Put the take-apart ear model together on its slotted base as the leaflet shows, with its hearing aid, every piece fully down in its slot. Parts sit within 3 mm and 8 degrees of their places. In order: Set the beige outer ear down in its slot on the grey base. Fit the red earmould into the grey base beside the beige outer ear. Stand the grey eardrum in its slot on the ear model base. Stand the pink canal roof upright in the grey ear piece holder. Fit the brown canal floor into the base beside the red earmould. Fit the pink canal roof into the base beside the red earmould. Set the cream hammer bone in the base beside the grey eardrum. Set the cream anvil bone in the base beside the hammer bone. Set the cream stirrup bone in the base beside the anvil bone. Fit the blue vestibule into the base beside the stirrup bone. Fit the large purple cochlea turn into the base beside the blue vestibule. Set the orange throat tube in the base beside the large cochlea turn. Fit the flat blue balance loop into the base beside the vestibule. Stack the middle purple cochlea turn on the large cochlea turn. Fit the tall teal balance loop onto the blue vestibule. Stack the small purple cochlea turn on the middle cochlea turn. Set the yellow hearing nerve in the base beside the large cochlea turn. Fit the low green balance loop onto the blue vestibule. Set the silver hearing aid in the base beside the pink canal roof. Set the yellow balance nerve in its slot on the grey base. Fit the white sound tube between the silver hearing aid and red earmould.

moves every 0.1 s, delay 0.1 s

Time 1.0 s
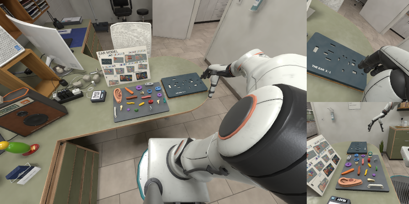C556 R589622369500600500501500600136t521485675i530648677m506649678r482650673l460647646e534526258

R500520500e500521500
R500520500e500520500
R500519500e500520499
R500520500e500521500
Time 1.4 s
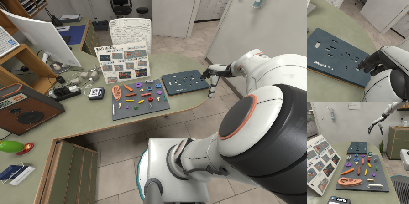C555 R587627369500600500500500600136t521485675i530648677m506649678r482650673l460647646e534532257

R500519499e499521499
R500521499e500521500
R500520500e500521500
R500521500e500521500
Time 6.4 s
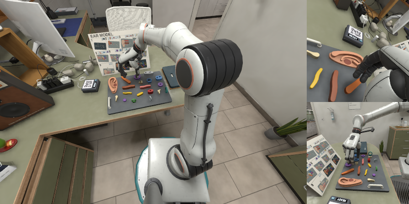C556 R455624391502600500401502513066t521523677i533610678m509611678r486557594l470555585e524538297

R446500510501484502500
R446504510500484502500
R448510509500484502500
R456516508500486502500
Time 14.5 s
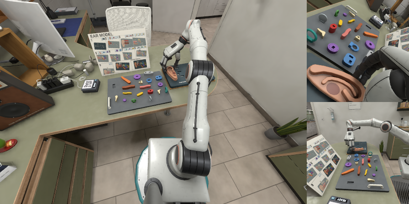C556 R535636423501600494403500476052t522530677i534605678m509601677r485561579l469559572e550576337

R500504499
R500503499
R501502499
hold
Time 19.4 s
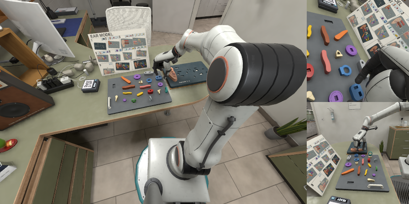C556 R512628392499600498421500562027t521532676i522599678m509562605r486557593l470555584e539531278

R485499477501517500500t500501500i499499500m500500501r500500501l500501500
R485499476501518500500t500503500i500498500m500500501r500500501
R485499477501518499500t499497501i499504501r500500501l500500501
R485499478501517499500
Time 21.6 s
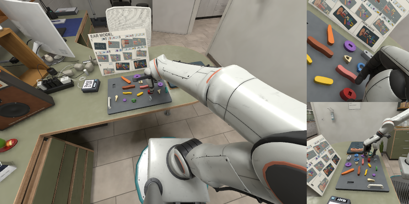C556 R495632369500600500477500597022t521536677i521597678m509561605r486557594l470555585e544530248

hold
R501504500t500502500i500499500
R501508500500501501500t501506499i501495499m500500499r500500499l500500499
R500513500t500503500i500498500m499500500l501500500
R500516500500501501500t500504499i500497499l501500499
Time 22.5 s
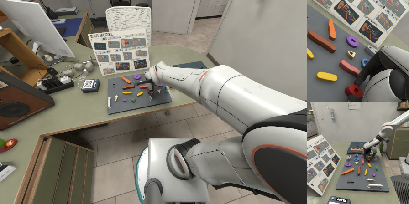C556 R495641369499600500479500598013t522543676i522592678m509562605r486557594l470556584e542529252

Rt500505499i500496499m500500499r500501498l500500499
R500500500t501512497i501488497m500499495r500500496l501500496
Rt500504500i500497500m500500501r500500501l500500501
Rt500498501i500502501m500500502r500500502l500500502
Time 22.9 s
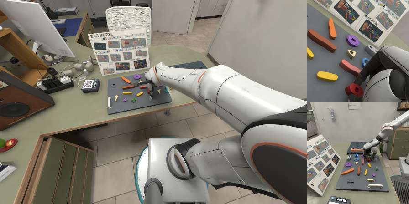C556 R495641369499600500479500598009t521545676i522590677m509561604r486557592l470556583e542529252

Rt500504499i500497499m500501500r500501500l500500501
Rt501511497i501490497m500500495r500500496l501501496
Rt501513496i501488496r500500496
Rt501513497i502488497m500500495r500500496l501501496
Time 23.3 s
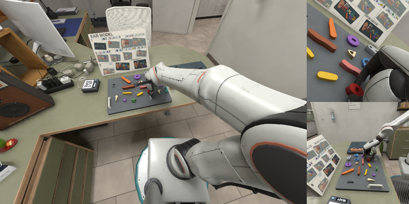C556 R495641369499600500479500598007t522547676i522589677m509562600r486557589l470557581e542529252

Rm500500496r500500496l501501497
Rm500500496r500501496l501501497
Rm500500496r500501496l500501497
Rm500500496r500501496l500501497
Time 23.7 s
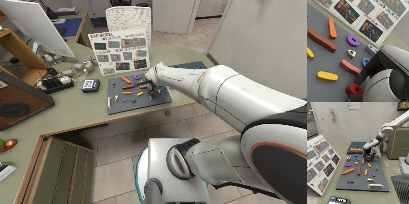C556 R495641369499600500479500598007t522547676i522589677m509562596r486558585l470558577e542529252

Rm500500496r499501496l500501497
R501498499m500500496r499501496l500501497
R501494499
R501489500m500501497r500502498l500501498
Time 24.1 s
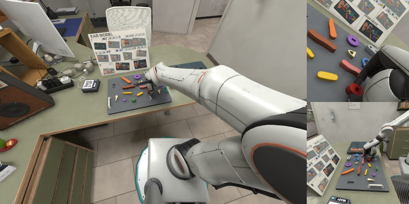C556 R495640368499600500479500598007t522547676i522589677m509562590r486559580l469559573e543530251

R501483501
R504477503
R511474509
R520476515
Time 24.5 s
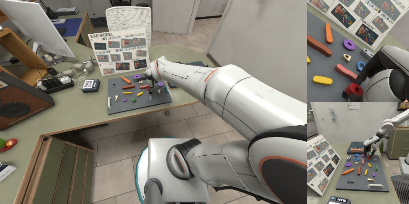C556 R498631370499600500479499598008t522547676i522589677m509563589r486560580l469560572e543530248

R530482523
R538488530
R542494534
R544497536
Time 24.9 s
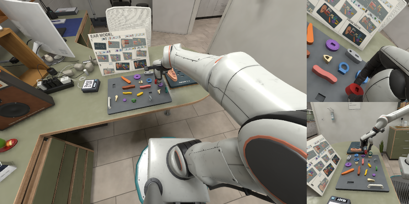C556 R515626384499600499479500598008t522547676i522589677m509563589r486560580l469560572e540529254

R545499536
R545500535
R545500535
R544500535
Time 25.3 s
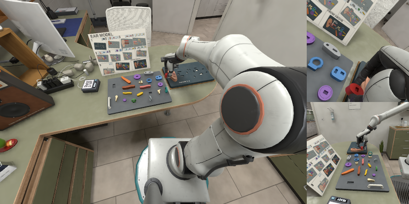C556 R532626398498600499479500598008t522547676i522589677m509563589r486560580l469560572e539529268

R543503534501500500500
R541508532
R533514526502500499500
R524517519502500499500
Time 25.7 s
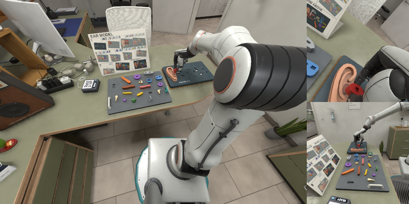C556 R550630412498600500478500598008t521547676i522589677m509563589r486560580l469560572e543532284

R514515511
R506511505
R501506500
hold
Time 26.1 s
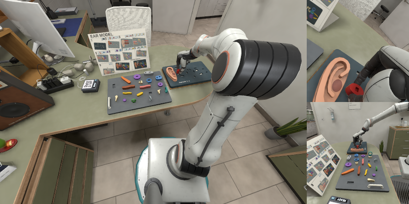C556 R553635415498600500478499598008t521547676i522589677m509563589r486560580l469560572e545534289

hold
hold
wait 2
R499498499
R499498498
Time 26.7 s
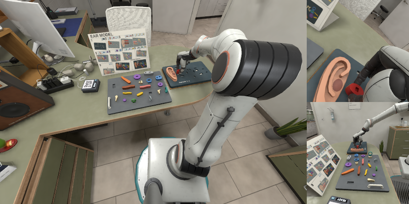C556 R553635415499600501478499598008t521547676i522589677m509563589r486560580l469560572e545534288

hold
hold
hold
R500500500
R501502501
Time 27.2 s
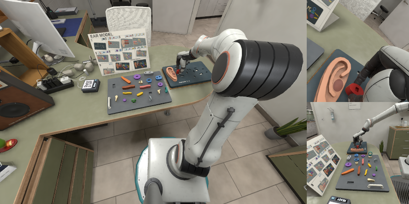C556 R552635415499600501478499598008t521547676i522589677m509563589r486560580l469560572e545534288

R501504502499499500500
R501504501
R500504499500500500500
R500504498
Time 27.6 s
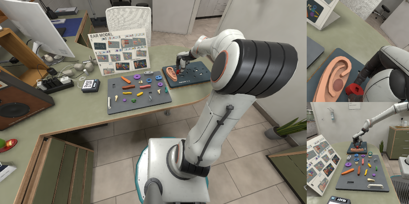C556 R553637415499600500478500597008t522547676i522589677m509563589r486560580l469560572e545534290

R500505499
R500505500
R500503499
hold
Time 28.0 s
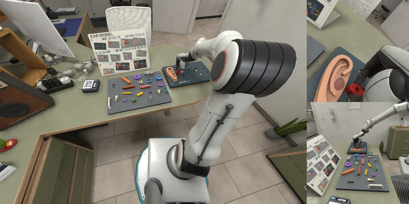C556 R553638415499600500478500597008t521547676i522589677m509563589r486560580l469560572e545534290

hold
R500500499t501509498i501491498m500501500
Rt500503499i500497499m500501500
R500500499t500499500i500501500m500499500
Rt500499500i500501500m500499500
Rt500498500i500502500
hold
R500498500
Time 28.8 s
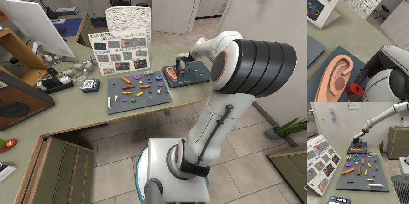C556 R553638415499600500478500597011t521544676i522592677m509563589r486560580l469560572e545534290

R500494500t500499500m500500501r500500501l500500501
R500489499t500502500m499499517r500497514l501496512
R500484499t500504501i500495501
R500482498t500504500i500492501
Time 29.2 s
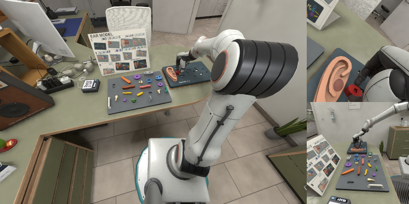C556 R553635415499600500478500597009t521546677i522592678m509561602r486557591l470556582e545534289

R498484496500502500500t500501500i499500500
R494488492500505500500t500508498i500495498m500500499r500500499l501500499
R487493485500509500500t500501499i500497499m501500500r500500501l501500500
R481498479500512500500t500506499i501491499m500500498r500500498l500500499
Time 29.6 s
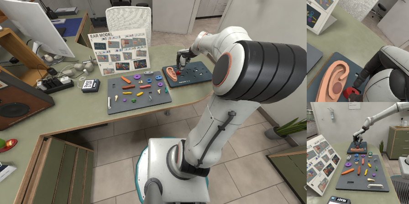C556 R550630412498600500485499599000t521552676i522585677m509562605r486557593l470556584e543532283

R479499476501513499500t501508498i502488498m500500495r500500496l500500496
R479499476501514499500t501511497i502487496l501500496
R479499476500514500500t500495502i499506502m500500502r500500502l500500502
R479500476500514500500t499492502m500500503r500500503l500500503
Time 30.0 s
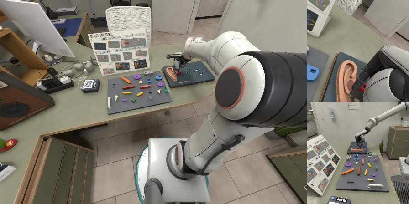C556 R540630401499600502509498600000t522554675i523579677m509562603r486557591l470556582e539530270

R479500476500514500500m500500503r500500503
R477499475500515499500m500500502r500500502l500500501
R477500475499515499500
R475500473499516500500
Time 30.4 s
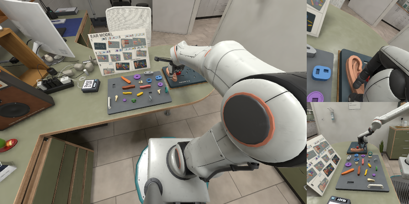C556 R530630390500600503532497595002t521549676i522584678m509562606r486557594l469556584e539529260

R474500471499518500500
R473500470500519499500
R472501469499519499500
R473500470499519500500
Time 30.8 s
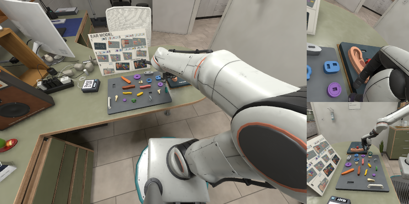C556 R519629379501600505554495584002t521549676i522584678m509562606r486557594l469556584e541529255

R473500470499519500500
R472501469498519500500
R472501469498518500500
R472501470498518500500
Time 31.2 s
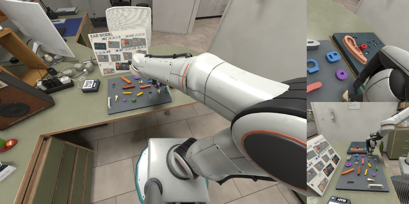C556 R506629364503600506578494562002t521549676i522584678m509562606r486557594l469556584e540529258

R473501470497518500500
R476502474497516500500
R481502479497513500500
R487504485497509500500
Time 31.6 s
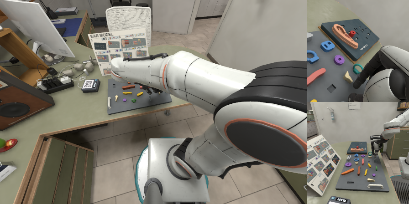C556 R497624352505600505589493545003t521549676i522584678m509562606r486557594l469556584e535524261

R493506492498505501500
R498506496
hold
hold
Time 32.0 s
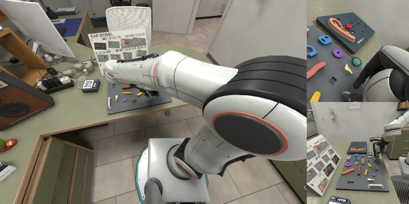C556 R496627350505600503591494541003t521549676i522584678m509562606r486557594l469556584e533524263

R501499500499500500500
hold
hold
hold
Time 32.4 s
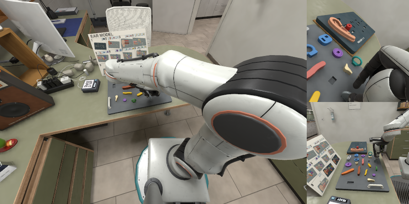C556 R496627350505600503591495541003t521549676i522584678m509562606r486557594l469556584e533524263

hold
R501500500
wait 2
R501500499
hold
R501500500
R501503500
R501508500
R501514499500499500500
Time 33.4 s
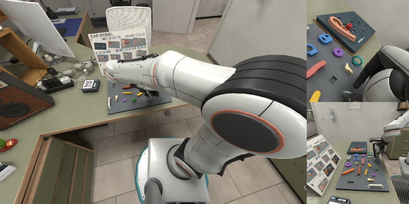C556 R496629350505600502591494541003t521549676i522584678m509562606r486557594l469556584e532525264

R501517499
R501515500
R501512500t500502501i500497500
R501506500t500505500i500494500
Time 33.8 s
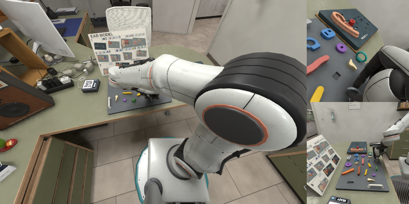C556 R496635350505600502591494542002t521549677i522584679m509562606r486557594l469556584e530525266

R501502500i501494500
Rt500506500i501493500
Ri501494500
Rt501502499i501496498m500500499r500500499
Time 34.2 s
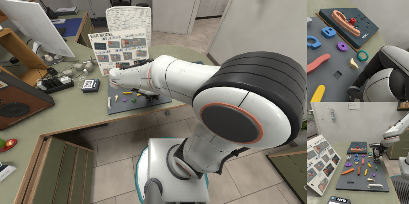C556 R496636350505600503591494542000t521554677i523578680m509562606r486557594l469556584e530525266

Rt501507497i501491496m500500496r500500497l501500498
Rt501514495i502486494m500499495r500500496l501501496
Rt501515495i502486495m500500495r500500496
Ri503485495m500500495r500500496l501501496
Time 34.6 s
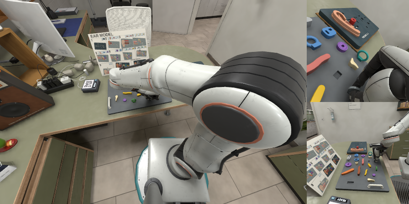C556 R496636350505600503591494542000t521555676i523577678m509562601r486557590l470557581e530525266

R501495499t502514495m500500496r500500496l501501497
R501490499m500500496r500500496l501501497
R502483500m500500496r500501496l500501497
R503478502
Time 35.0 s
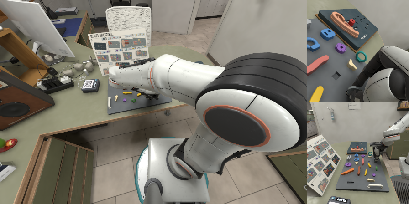C556 R496632350505600503591494542000t521555676i524576679m509562595r486557585l470558577e532525264

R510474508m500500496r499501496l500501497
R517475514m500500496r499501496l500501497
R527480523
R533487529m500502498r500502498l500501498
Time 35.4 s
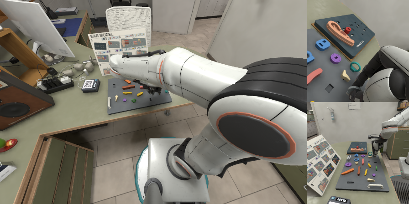C556 R503622356504600502591495542000t521555676i524576679m509562591r486558581l469559573e535524261

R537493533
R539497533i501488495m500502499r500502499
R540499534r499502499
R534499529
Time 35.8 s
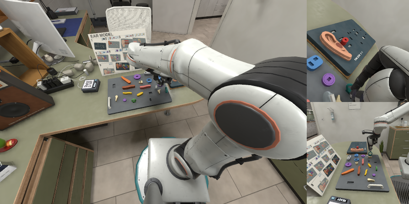C556 R521625375504600501591496542000t521558675i524573677m509564589r486561580l469560572e535529267

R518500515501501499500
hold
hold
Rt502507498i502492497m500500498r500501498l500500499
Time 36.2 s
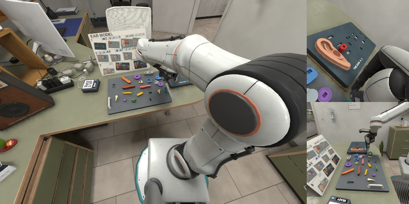C556 R523625377504600502591495542000t521558675i524573677m509564589r485561579l469560572e535529269

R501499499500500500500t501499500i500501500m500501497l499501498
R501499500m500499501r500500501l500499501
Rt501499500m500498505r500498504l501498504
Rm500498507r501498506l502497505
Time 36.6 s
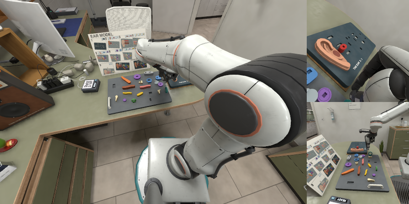C556 R523625377504600502591495542000t521556675i524575678m509563590r486561580l468559573e535530269

Rt500498501i499502501m500498516r501496514l501496512
Rt500500501i500500501
R499500500501499501500t500492501i498510501l501499507
R497500501502499502500t500487501i498515500r499500502
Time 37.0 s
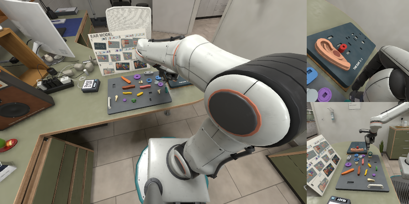C556 R523625378504600503591496542000t521551677i523580679m509561606r487557594l470555584e535529268

R495499504505497503500t501483500i499516499
R491499508508495505500t500486500i499516500
R487500510511493507500
R484500512513491509500t500496500i499506500
